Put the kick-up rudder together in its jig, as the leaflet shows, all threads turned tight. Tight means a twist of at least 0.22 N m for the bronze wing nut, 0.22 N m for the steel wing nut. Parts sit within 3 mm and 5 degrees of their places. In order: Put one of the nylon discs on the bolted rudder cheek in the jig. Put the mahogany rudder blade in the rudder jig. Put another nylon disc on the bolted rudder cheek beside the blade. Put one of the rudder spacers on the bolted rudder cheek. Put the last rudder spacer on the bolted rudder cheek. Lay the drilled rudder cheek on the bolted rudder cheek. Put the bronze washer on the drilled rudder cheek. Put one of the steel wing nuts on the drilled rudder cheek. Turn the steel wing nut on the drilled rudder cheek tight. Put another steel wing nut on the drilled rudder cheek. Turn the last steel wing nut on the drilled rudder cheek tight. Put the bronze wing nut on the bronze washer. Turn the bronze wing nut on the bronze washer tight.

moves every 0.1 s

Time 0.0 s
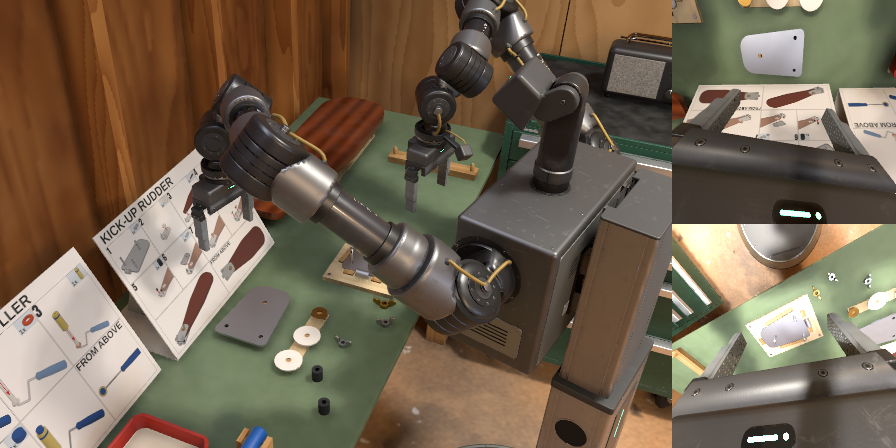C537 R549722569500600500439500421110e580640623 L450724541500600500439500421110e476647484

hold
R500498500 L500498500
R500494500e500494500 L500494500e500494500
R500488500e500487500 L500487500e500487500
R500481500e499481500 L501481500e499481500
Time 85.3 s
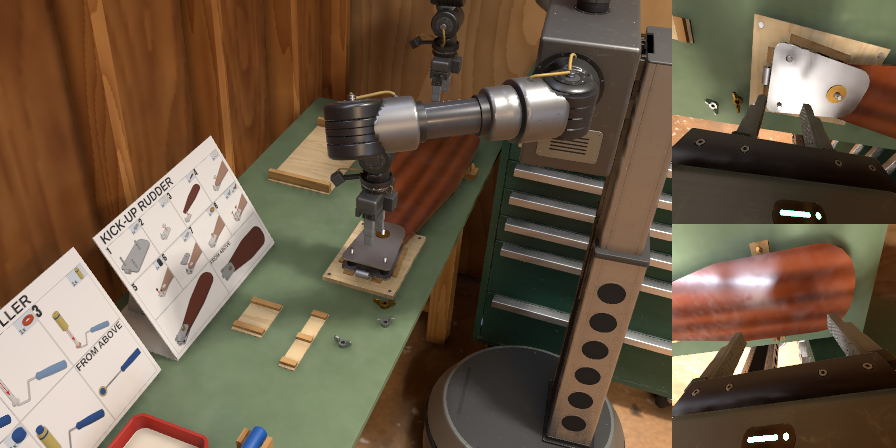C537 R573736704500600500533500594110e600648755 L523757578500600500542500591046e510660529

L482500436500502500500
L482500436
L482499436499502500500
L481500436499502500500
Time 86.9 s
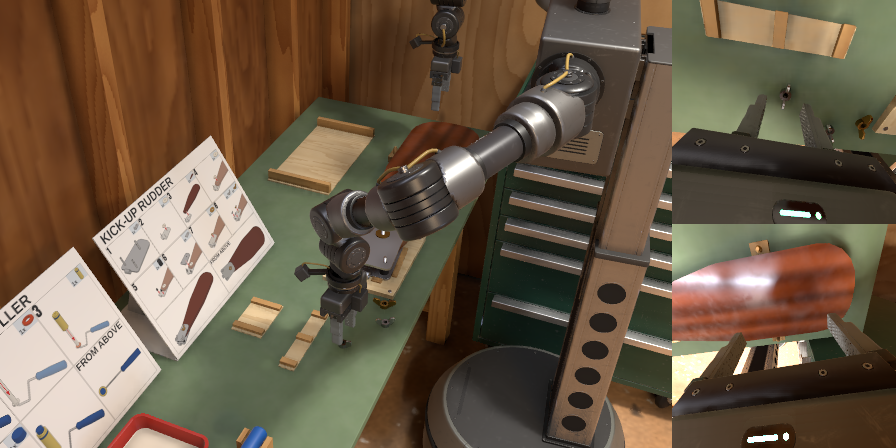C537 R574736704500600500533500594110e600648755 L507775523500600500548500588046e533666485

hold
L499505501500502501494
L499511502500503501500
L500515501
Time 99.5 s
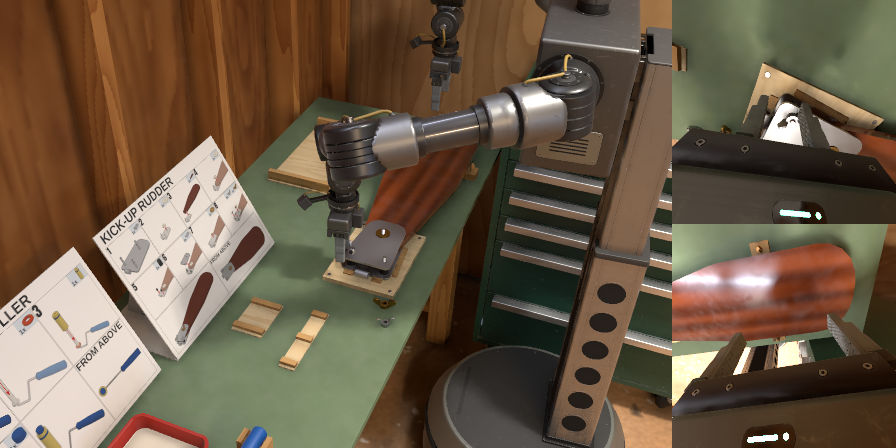C537 R574736704500600500533500594110e600648755 L508771584500600500520500598041e511672531

L526500502500494500500
L528500495500494500500
L525500489500494500500
L517500484500494499500
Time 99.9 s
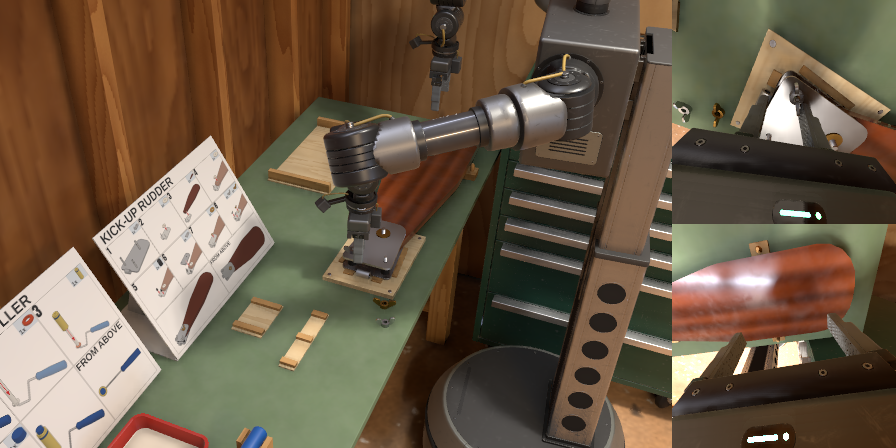C537 R574736704500600500533500594110e600648755 L517771582500600500512500599042e511673529

L507500481500494499500
L500501480500494499500
L492501481500494500500
L484501487500494500500
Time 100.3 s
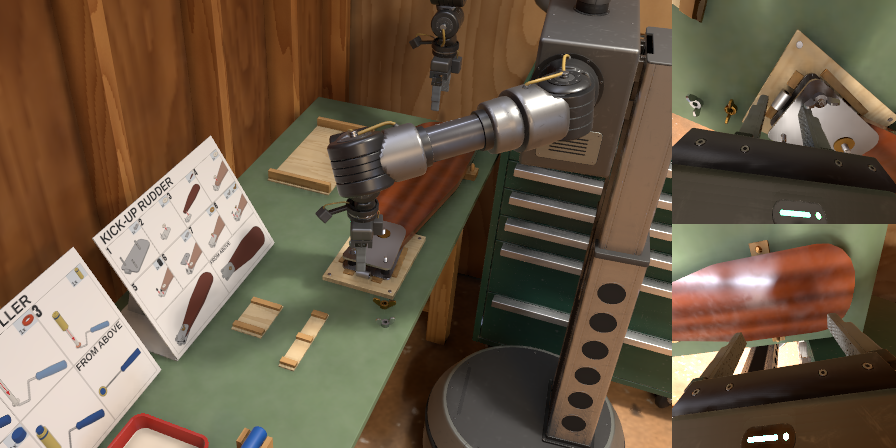C537 R574736704500600500533500594110e600648755 L516771575500600500504500600042e513673522

L478500495500494500500
L475500501500493500500
L478500506500493500500e496495511
L485500513500494500500e495497516
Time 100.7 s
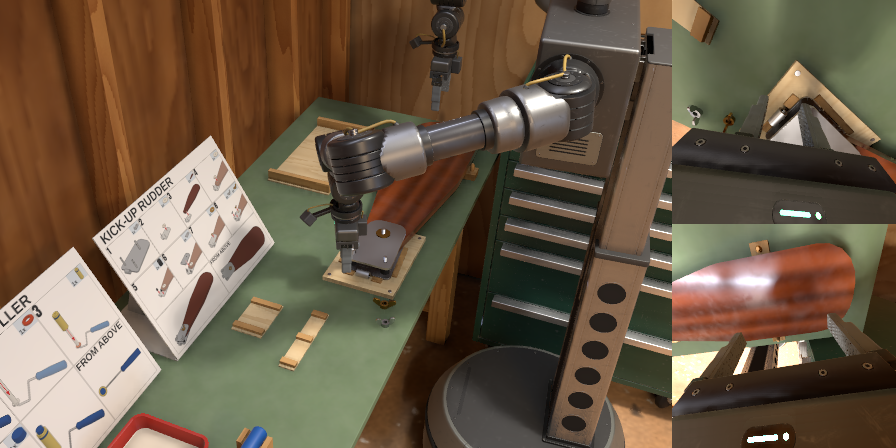C537 R573736704500600500533500594110e600648755 L508771575501600500495500600041e513672522

L493500518500494500500
L501500520500493500500
L509500518500493500500
L518500514500494501500
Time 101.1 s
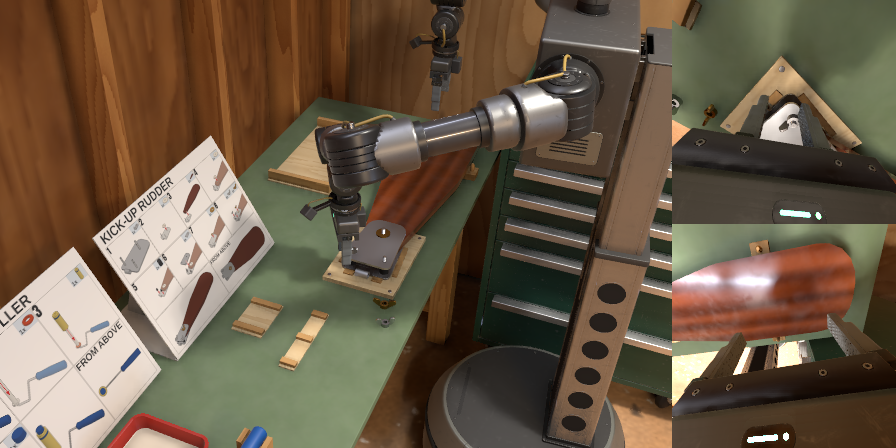C537 R574736704500600500533500594110e600648755 L509771582501600500485500599041e511673529

L518500511500496501500
L512500509500498500500
L505500507
L501500504
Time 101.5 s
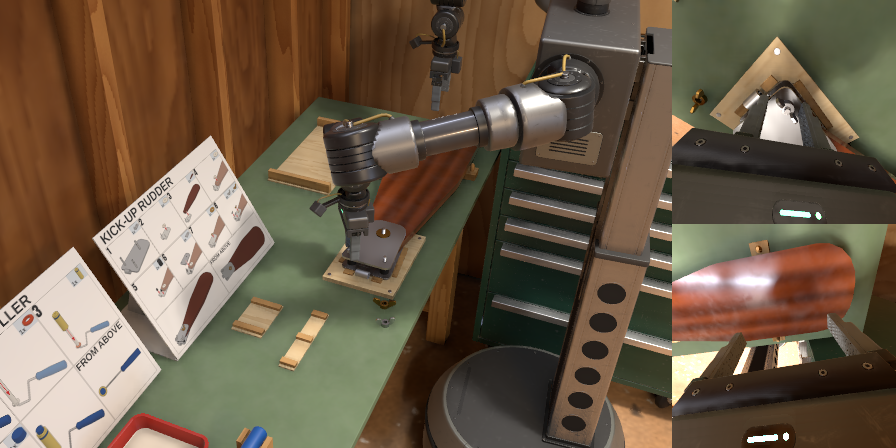C537 R574736704500600500533500594110e600648755 L512771585500600500483500598042e511674532

hold
hold
hold
hold
hold
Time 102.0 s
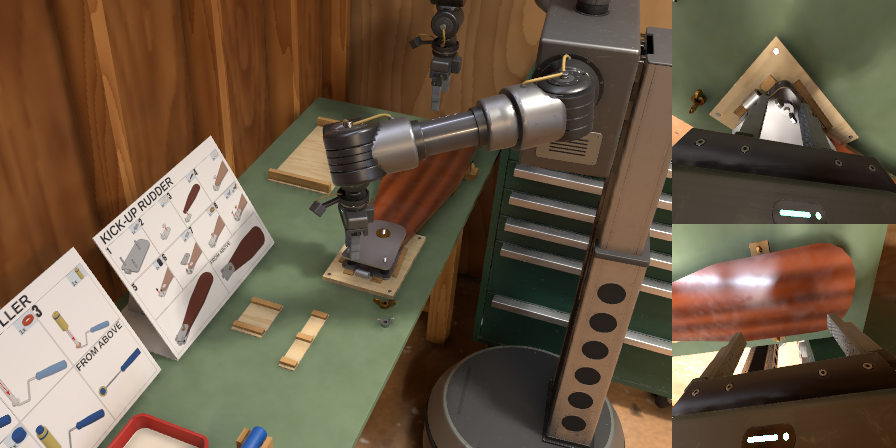C537 R574736704500600500533500594110e600648755 L512771586500600500483500599042e511674532

L500499500500500500460
L500500500500500500460
L500500500500500500462
hold
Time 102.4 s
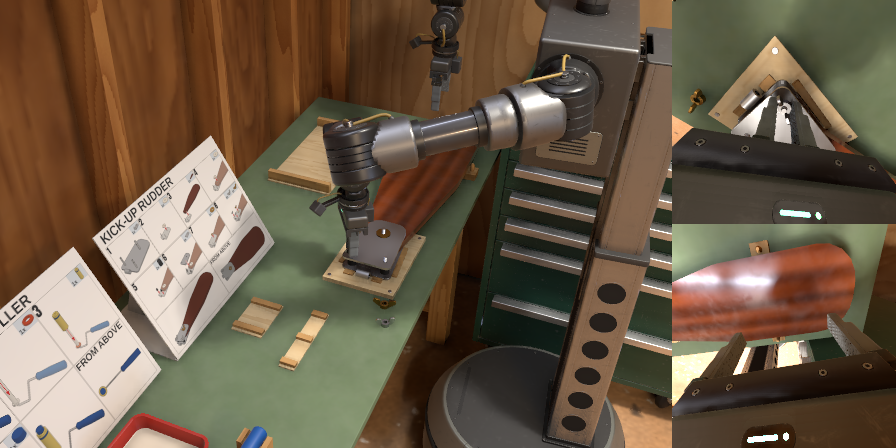C537 R574736704500600500533500594110e600648755 L512771586500600500483500598018e511674532

hold
hold
L501500498500510500500
L501500498500528500500
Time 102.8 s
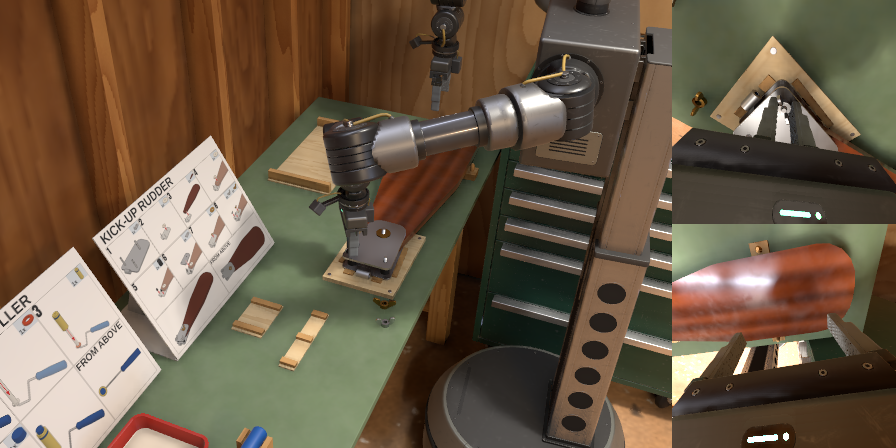C537 R574736704500600500533500594110e600648755 L512771586500600500491500600017e511674532

L500500498500544500500
L500500498500550500500e498491505
L500500498500551500500
L500500498499551500500
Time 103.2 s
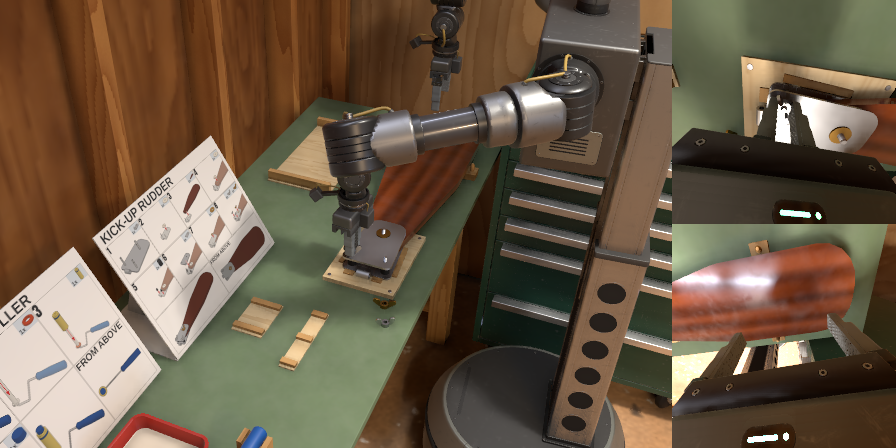C537 R574736704500600500533500594110e600648755 L512771586500600500547500588017e510671533

L500500498499551500500
L500500498499551500500
L500500498500548500500
L500500498500542500500e499492505
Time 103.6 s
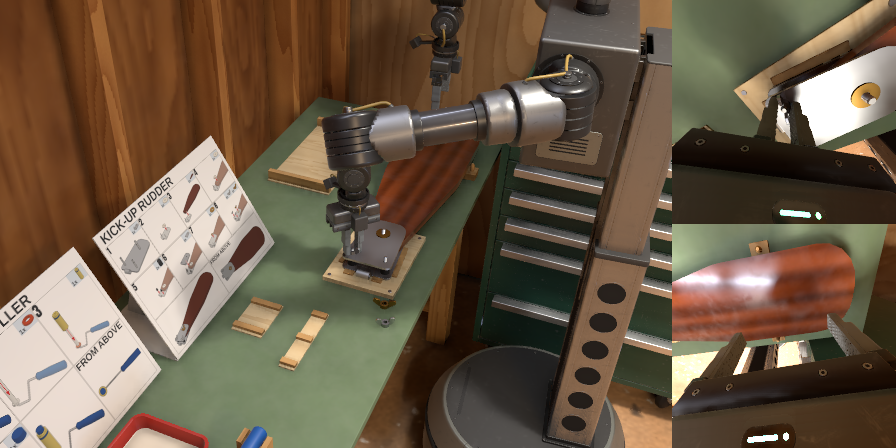C537 R574736704500600500533500594110e600648755 L513771586500600500595500532017e510669535

L500500498500534500500
L500500498499526500500
L500500498499520500500
L500500498499515500500
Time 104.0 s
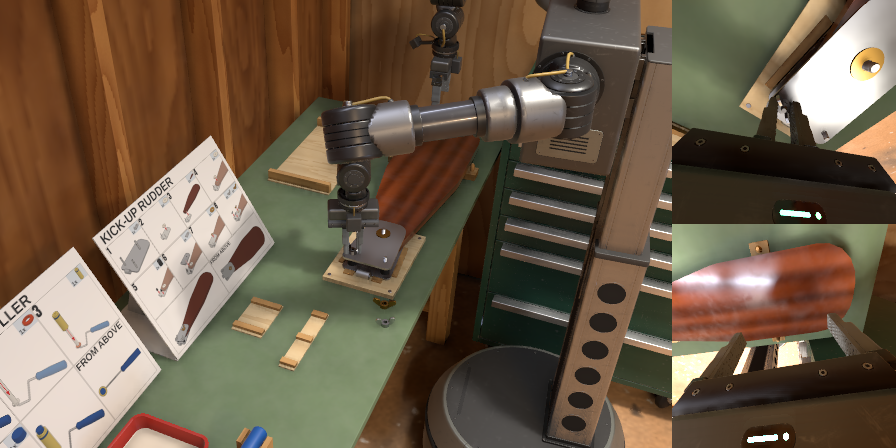C537 R574736704500600500533500594110e600648755 L513771586500600500600500502017e510667536

L500500498500510500500
hold
L500500498500503501500
L500500498499503501500
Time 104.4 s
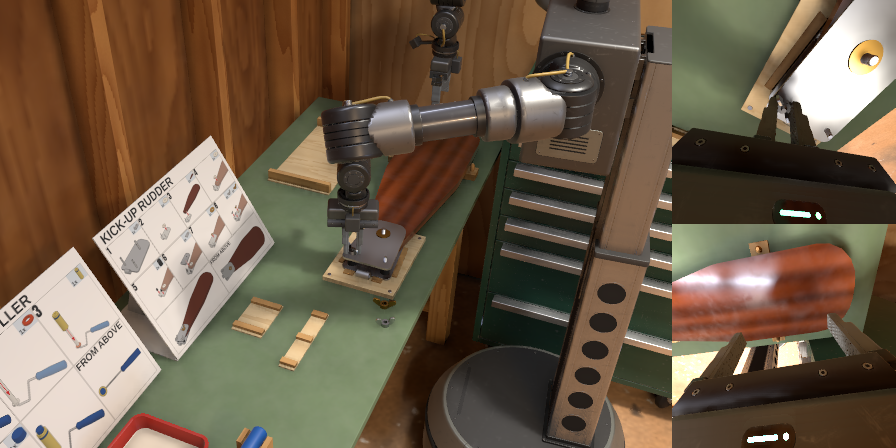C537 R574736704500600500533500594110e600648755 L513771586500600500600500495017e509667536

hold
L500500498500503500500
hold
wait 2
L500500499500500500500
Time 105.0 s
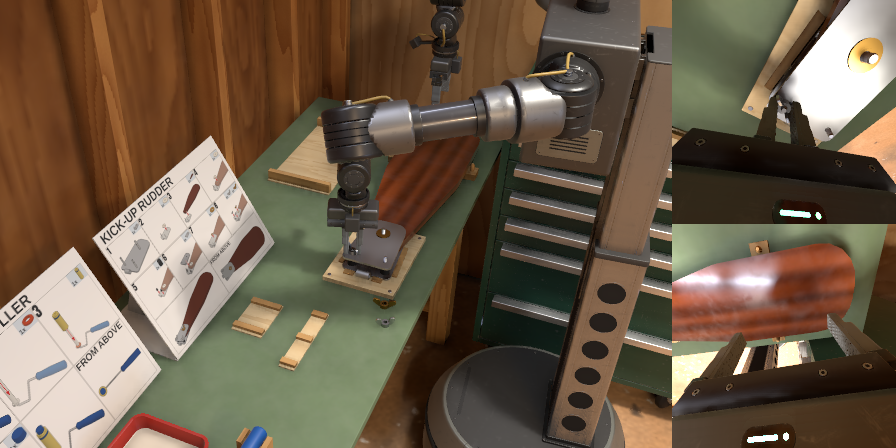C537 R574736704500600500533500594110e600648755 L513771586500600500600500493017e509667536

hold
hold
hold
L500500500500500500500
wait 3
L500500500500500500523
hold
hold
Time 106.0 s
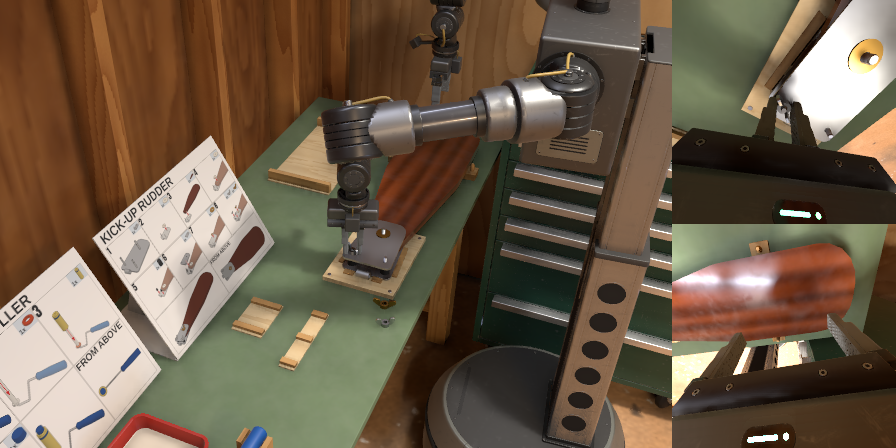C537 R574736704500600500533500594110e600648755 L513771586500600500600500494026e510667536

hold
hold
hold
L500496499500501500500
L501482497
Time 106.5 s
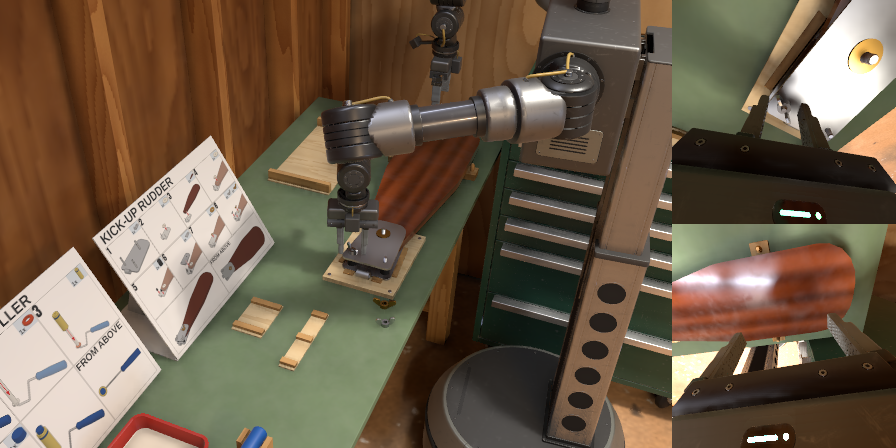C537 R574736704500600500533500594110e600648755 L513771586500600500600500493040e509666536

L502468492499495501500
L508465478499477501500
L514472463500460500500
Re500499500 L517485453500450499500e513492450
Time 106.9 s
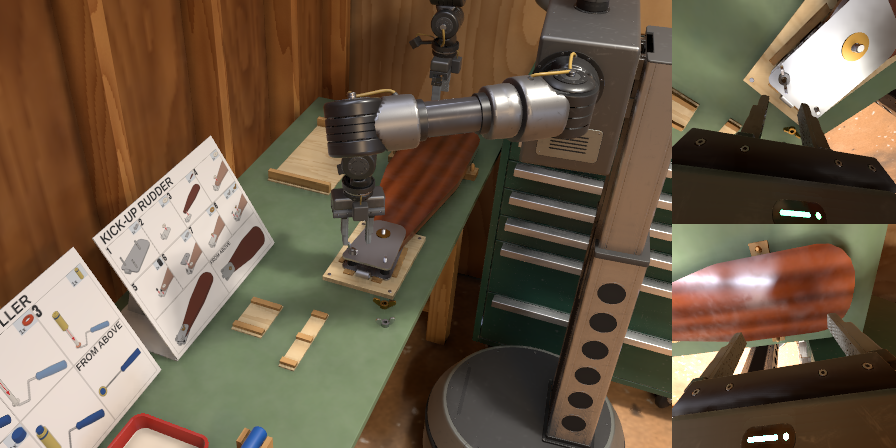C537 R574736705500600500533500594110e600648755 L515759578499600500598501520040e511659526

L518495449500446499500e516498449
L519500449500445499500e520502449
L519501450500445500500e524504448
L519502451499445500500e526504450
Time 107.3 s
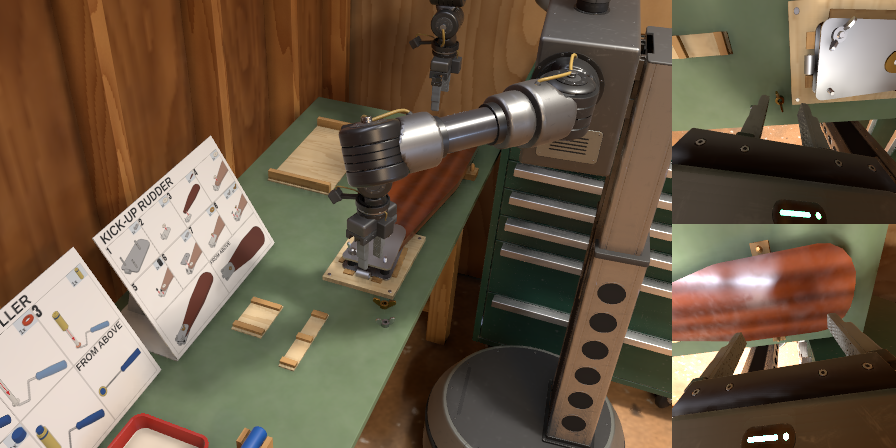C537 R573736704500600500533500594110e600648755 L522758558500600500558500581040e519659505

L518507452499447500500e528505453
L517523456500452500500
L514538464500462500500
L508542479500477500500
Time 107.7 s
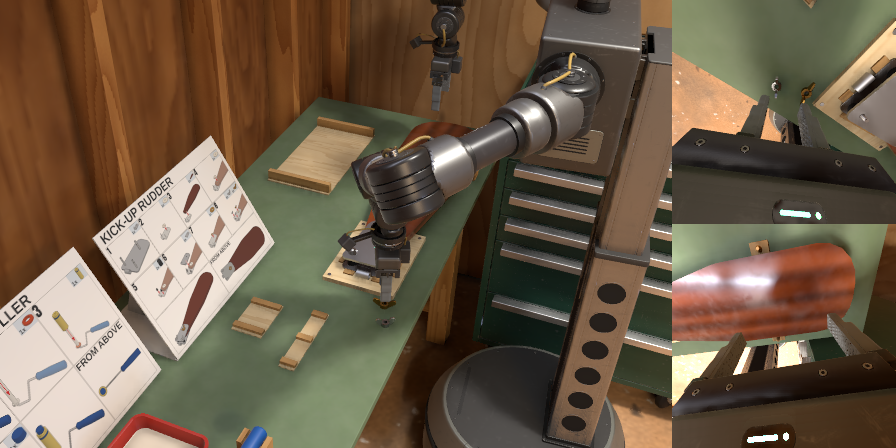C537 R574736704500600500533500594110e600648755 L528764542500600500502500600040e529664489

L502534492
L500519500500498500500
L500507501
hold
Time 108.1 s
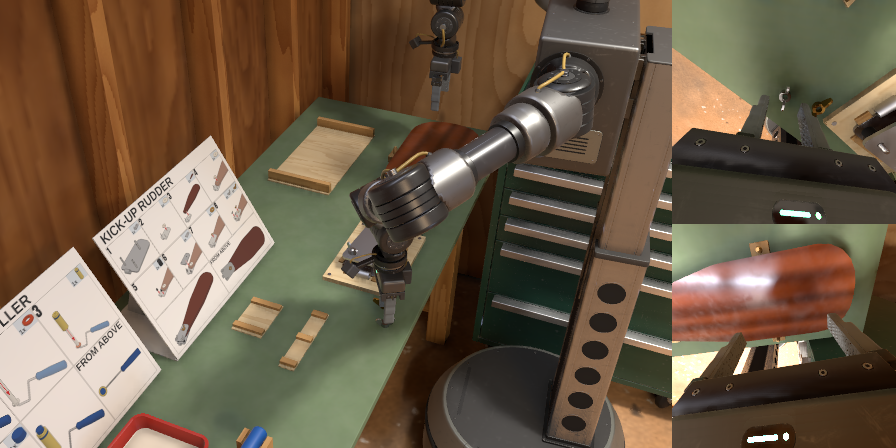C537 R573736704500600500533500594110e600648755 L529775539500600500488500599040e530670488

hold
L500501499
L500506500
L500511501500501500500
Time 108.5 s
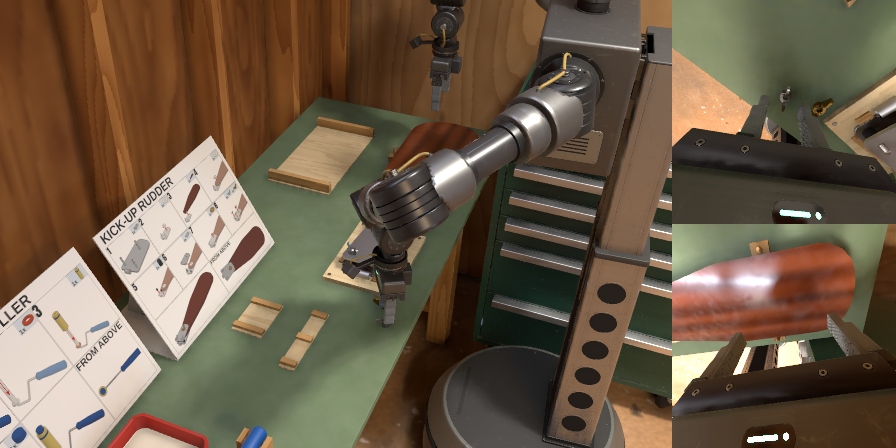C537 R574736704500600500533500594110e600648755 L529775538500600500488500599040e530670488

L500514501
L500514500
L500514500
L500512500
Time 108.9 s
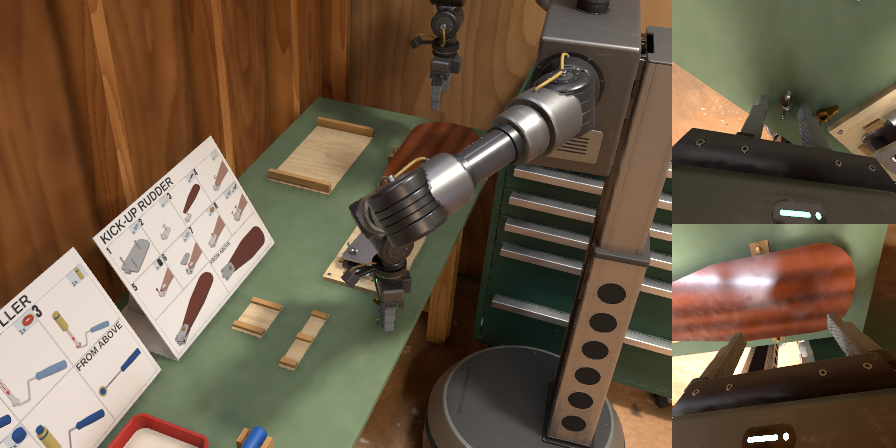C537 R574736704500600500533500594110e600648755 L529782539500600500489500599040e530674490

L500508500
hold
hold
hold
L500500500500500500460
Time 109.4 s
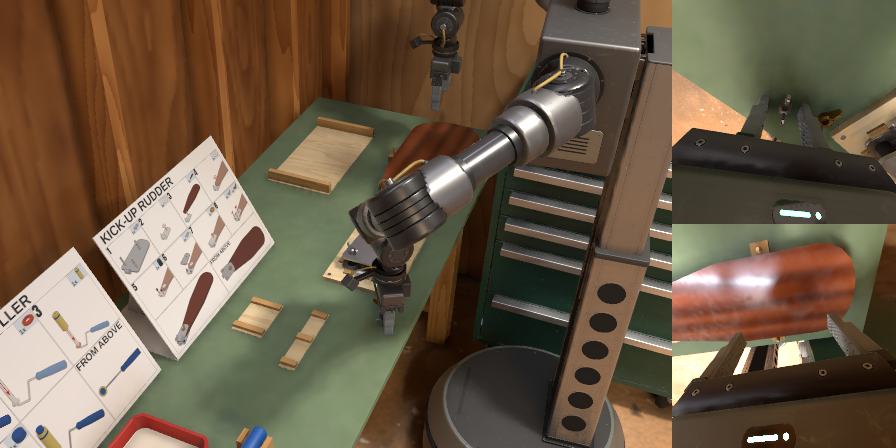C537 R574736704500600500533500594110e600648755 L529784539500600500489500599040e530675490

hold
hold
hold
hold
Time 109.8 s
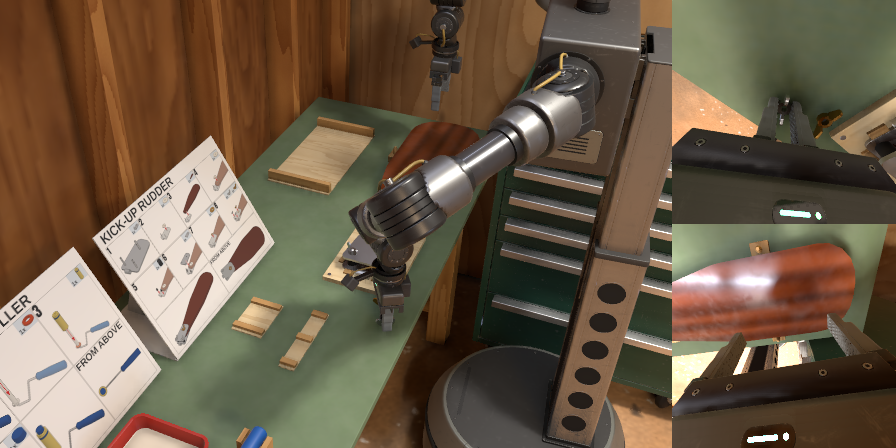C537 R574736704500600500533500594110e600648755 L529784539500600500489500599017e530675490

hold
L500497500
L500485500e499488498
L500469500
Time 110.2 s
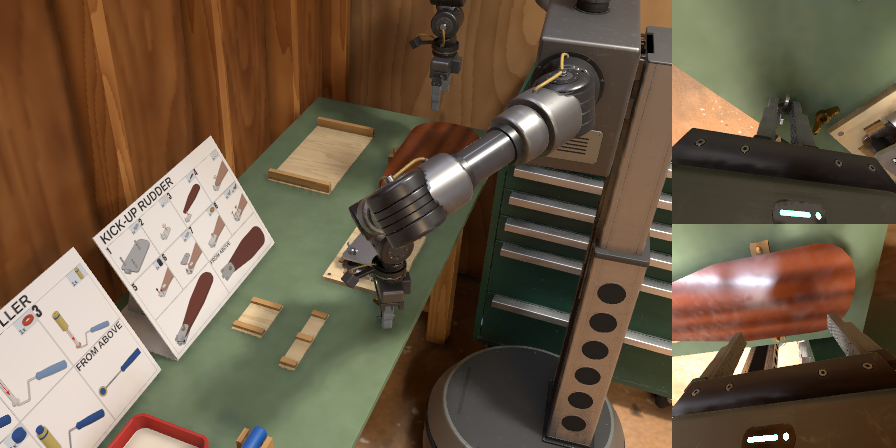C537 R573736704500600500533500594110e600648755 L529780539500600500489500599017e530674490

L500452501
L501443505
L502448519
L503461535e475477533
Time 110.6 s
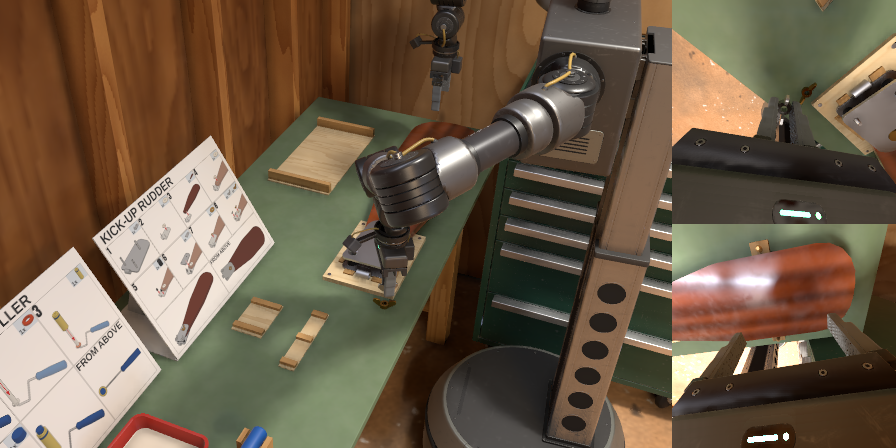C537 R574736704500600500533500594110e599648755 L530760543500600501489499599017e530663488

L503479549
L504492557
L505499560
L505500557
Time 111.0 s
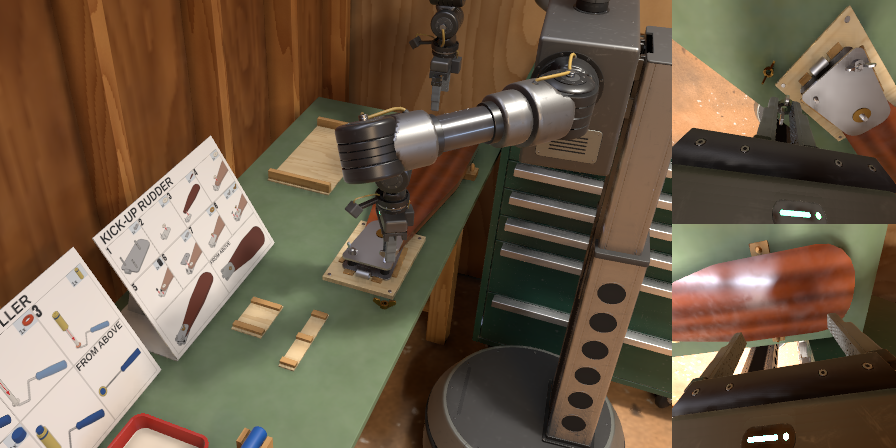C537 R573736704500600500533500594110e600648755 L531757565500600500489500599017e516660511

L505500547
L504500536
L502500520
hold
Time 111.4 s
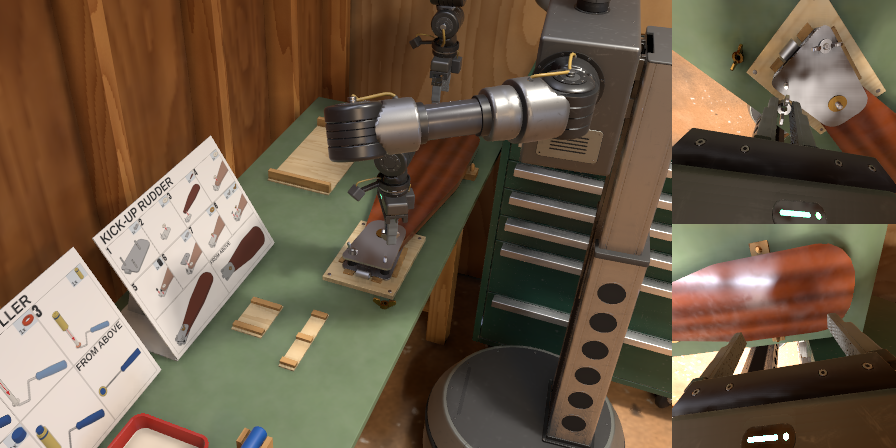C537 R574736704500600500533500594110e599648755 L533757578500600500489500599017e511661528

hold
hold
hold
L497515500e500508501
